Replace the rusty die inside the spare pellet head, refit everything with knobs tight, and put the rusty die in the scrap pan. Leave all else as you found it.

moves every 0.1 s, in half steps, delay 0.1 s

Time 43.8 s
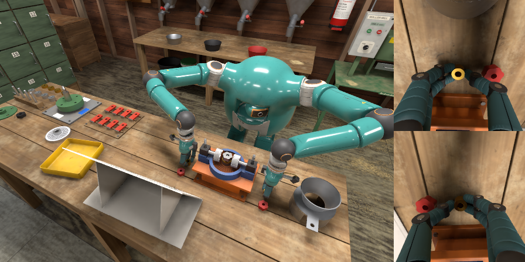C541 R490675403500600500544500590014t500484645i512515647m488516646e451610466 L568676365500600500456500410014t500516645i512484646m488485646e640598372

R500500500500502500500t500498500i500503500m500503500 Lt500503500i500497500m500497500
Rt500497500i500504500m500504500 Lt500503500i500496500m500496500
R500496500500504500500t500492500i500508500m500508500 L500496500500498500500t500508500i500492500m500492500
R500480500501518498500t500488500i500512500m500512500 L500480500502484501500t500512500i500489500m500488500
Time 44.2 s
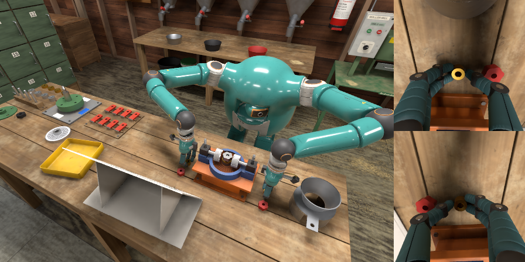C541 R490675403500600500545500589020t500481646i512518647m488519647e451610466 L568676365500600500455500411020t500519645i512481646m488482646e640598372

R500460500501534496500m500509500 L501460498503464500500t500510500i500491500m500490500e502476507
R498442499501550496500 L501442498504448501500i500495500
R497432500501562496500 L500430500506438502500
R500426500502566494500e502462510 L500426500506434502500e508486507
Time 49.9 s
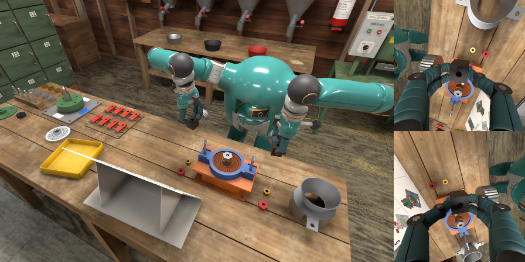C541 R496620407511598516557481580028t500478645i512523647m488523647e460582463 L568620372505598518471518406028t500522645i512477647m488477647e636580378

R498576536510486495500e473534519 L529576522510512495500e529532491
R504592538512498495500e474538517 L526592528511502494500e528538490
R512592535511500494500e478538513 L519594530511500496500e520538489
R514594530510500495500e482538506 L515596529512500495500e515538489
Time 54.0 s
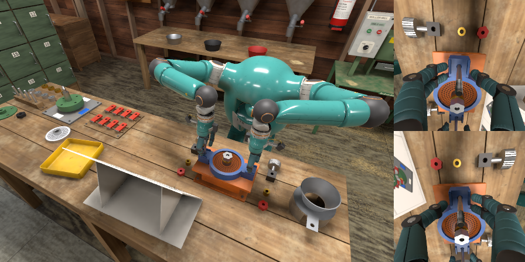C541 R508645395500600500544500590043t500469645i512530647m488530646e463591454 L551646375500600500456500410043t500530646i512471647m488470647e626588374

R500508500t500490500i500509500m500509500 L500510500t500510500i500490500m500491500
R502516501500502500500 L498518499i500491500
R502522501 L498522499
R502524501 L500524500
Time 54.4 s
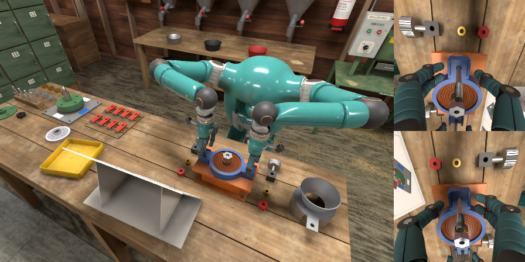C541 R509648395500600500545500589059t500461645i512537647m488537646e462592454 L551648374500600500456500410059t500539646i512463647m488463647e625589374

R500522500 L500524500
R500520500 L500520500
R500518500 L500516500
R500514500 L500514500
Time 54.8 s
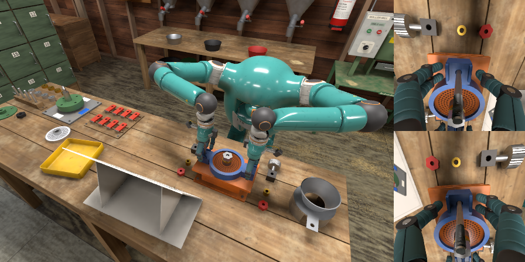C541 R509653395500600500545500589062t500460645i512538646m488538646e462594454 L551653374500600500456500410061t500540646i512462647m488461647e625591373

L500508500
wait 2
Rt500505500i500495500m500495500 Lt500495500i500505500m500505500
hold
Ri500495500 Lt500495500i500505500m500505500
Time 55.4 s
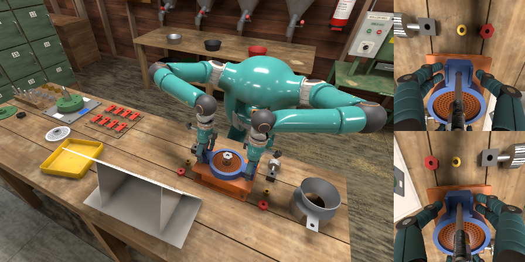C541 R509654395500600500545500589060t500460645i512538647m488538646e462595453 L551655374500600500456500410060t500539646i512462647m488462647e625592373

Rt500505500i500495500m500495500 Lt500495500i500505500m500505500
Ri500495500m500495500 Lt500495500i500505500m500505500
Rt500504500i500495500 Lt500495500i500505500m500505500
Rt500504500i500495500m500495500 Lt500495500i500500499m500501500
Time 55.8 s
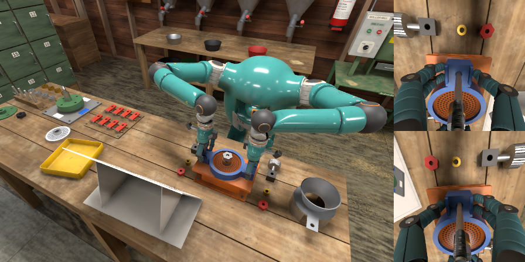C541 R509654395500600500545500589050t500466645i512533647m488533646e462595453 L551655374500600500456500410050t500534646i512467647m488467647e625592373

Rt500504500i500500499m500501500 Lt500495499i500504499m500504499
Rt500505499i500495499m500496499 Lt500484495i500513497m500513497
Rt500517496i500486497m500487497 Lt500474490i500522494m500522494
Rt500527491i500477494m500478494 Lt500471488i500525492m500525492
Rt500529489i500476493m500476493 Lt500470488i500525492m500525492
R501490498t500530489i500475493m500475493 L500488500
R500472497500498500500 L500470500i500525493
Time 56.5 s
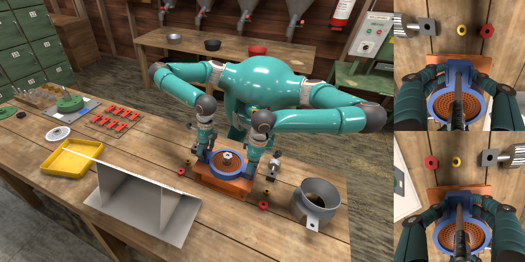C541 R509654395500600500545500589042t500470645i512529646m488529646e462595453 L551655374500600500456500410042t500529645i512470646m488470646e625592373

R500446497 L498444499
R500422497i500474492m500475492e512462505 L498422499
R501404498e517452504 L498404499
R501392498e520450504 L500390500
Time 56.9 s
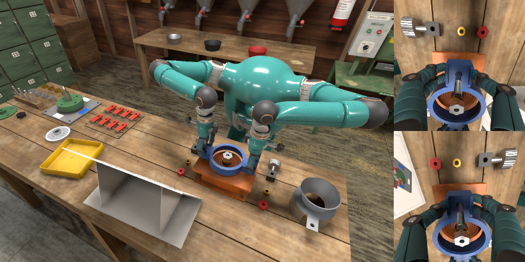C541 R508646395500600500544500590041t500471645i512530647m488530646e463591454 L551646374501600500456500410042t500529645i512470646m488470646e625588374

R506398511e518456507 L505398512
R518418531e511460515 L515420534
R533454560 L529456562
R541492584 L539494584
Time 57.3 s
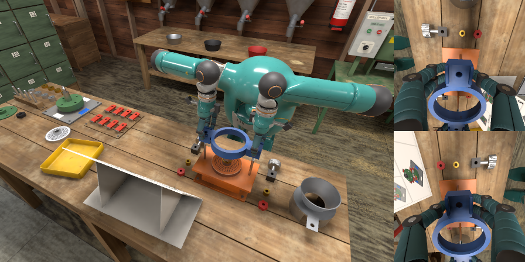C541 R509626397500600500544500590041t500470645i512529647m488529646e466581456 L552625376500600500456500410041t500529645i512470646m488470646e626579378

R543534588 L542534589502502501500e541496504
R540560579 L538560581
R535576570e483516514 L532578570
R530586560e486518507 L529586562
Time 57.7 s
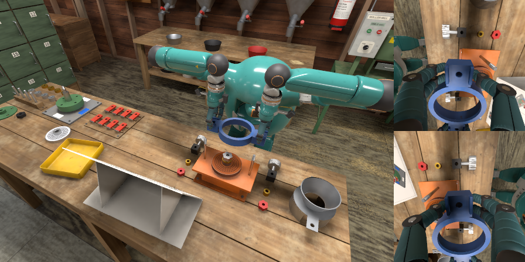C541 R519629416500600499544501590041t500470645i512529647m488529646e461581463 L562629395500600499455499411041t500529645i512470646m488470646e634578379

R528590556e489526498 L527590558
R526590552e492530491 L524590552
R520590541e495534485 L517590541
R513586525e499534480 L512586526
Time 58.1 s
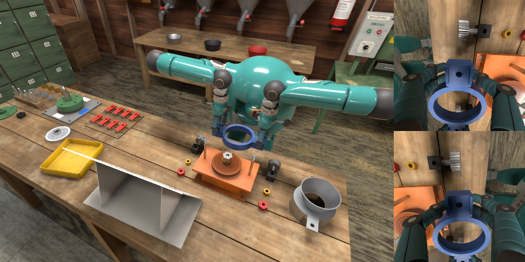C541 R525649428500600500544500590041t500470645i512529647m488529646e459587463 L568650408500600500456500410041t500529645i512470646m488470646e635584376

R506578511e503534479 L505578512
R503566503 L502564504
R502552501 L500550503
R502536501 L499534502
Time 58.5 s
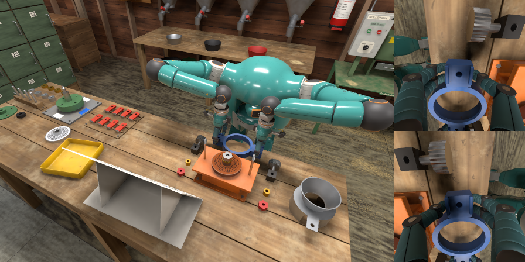C541 R527667432500600500544500590041t500470645i512529647m488529646e458595458 L569667411500600500456500410041t500529645i512470646m488470646e631591373

R500520500 L499520502
hold
hold
hold
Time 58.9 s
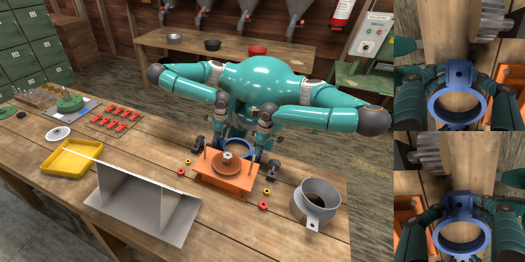C541 R527672432500600500544500590041t500470645i512529647m488529646e458598457 L569673411500600500456500410042t500529645i512470646m488470646e629595372

R501502498t500523492i500481495m500482495 L498498499t500477492i500519495m500518495
Rt500508498i500493499m500494499 Lt500492498i500507499m500506499
Rt500499500i500501500m500501500 Lt500501500i500499500m500499500
R500500500t500498500i500502500m500502500 L498498499500502500500t500502500i500498500m500498500
Rt500497500i500503500m500503500 Lt500503500i500497500m500497500
R500496500502502501500t500496500i500504500m500504500 L498494499t500503500i500496500m500496500
R500480500502508501500t500495500i500506500m500505500 L500482500t500507500i500493500m500493500
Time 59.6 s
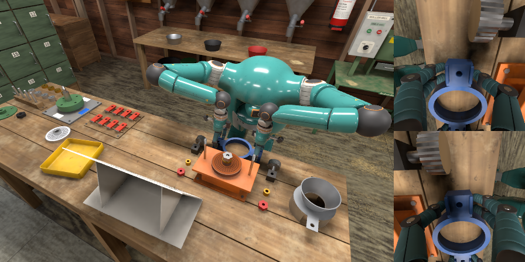C541 R527672432501600500544500590047t500467645i512531647m488531647e458598457 L569673411500600500455500411047t500532645i512468647m488468647e629595372

R500462500499512502500t500497500i500504500 L501466498i500495500m500495500
R500442497499518502500 L500448497
R501426490500524500500m500501500 L501438493e519462514
R501418472500530500500e511452512 L503432476
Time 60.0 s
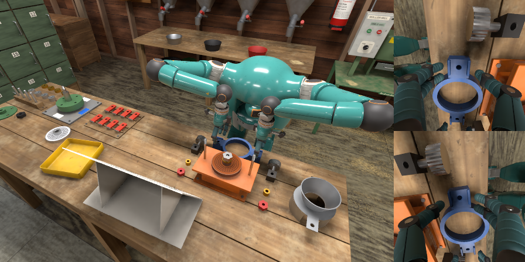C541 R527662431500600500554500584055t500463645i512536647m488536646e459593459 L569664411500600500455500411059t500539645i512462647m488463647e631591373

R504418453500534500500e518456500 L505430457
R507430434500534500500e527468484 L510446437
R506444420500534500500e532478472 L510464421
R505452412500534500500e539482465 L509474413
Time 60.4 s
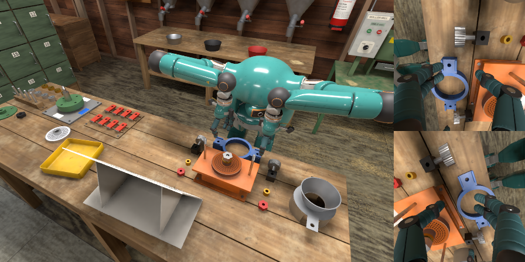C541 R528645420500600500574500568055t500463645i512536647m488536646e462585458 L571651400500600500455500411059t500539645i512462647m488463647e640585376

R506460407500534500500e544486459 L511478411
R506474407499532502500e545492457 L512482415498498499500
R506486405499530502500e549500453 L511482417
R505498412499530502500e546506456 L509484426
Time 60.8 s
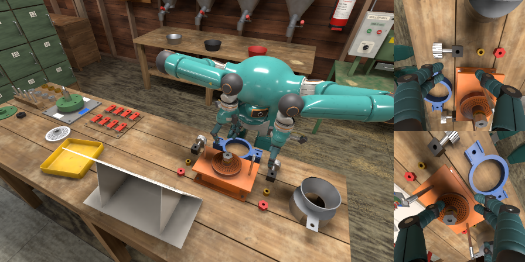C541 R529638399500600500588500547055t500463645i512536647m488536646e472582450 L573646381500600501455501411059t500539645i512462647m488463647e647587377

R504508425499526502500e542510460 L508486436
R502524452497516500500e526512473 L506488447
R501538477 L505490457
R501536493 L502492467
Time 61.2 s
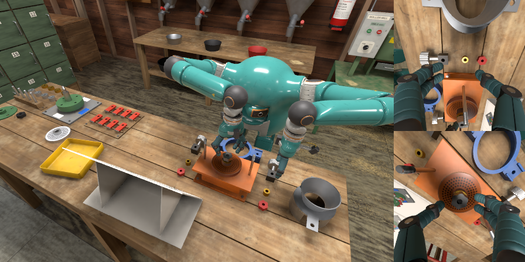C541 R530641385500600500595500532055t500463645i512536647m488536646e480584441 L575643367500600501455501410059t500539645i512462647m488463647e648588377

R500528500 L501494477
R500516500500500500500 L502498489
hold
hold
